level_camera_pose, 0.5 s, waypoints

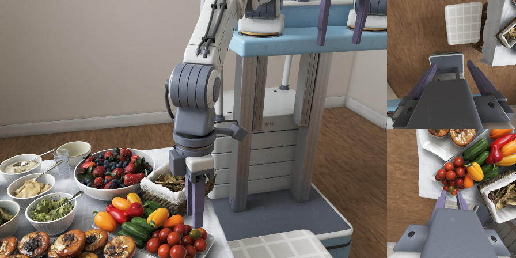R 0 407 502, 0 100 1, -31 -1 95, 25. L 332 151 803, 0 100 0, -98 0 -22, 80. Camera 491, 0 42 91, 100 0 0
R500602376500600501469499595025 L583538451500600500402500478080

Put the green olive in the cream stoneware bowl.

R500605376500600500470500595025
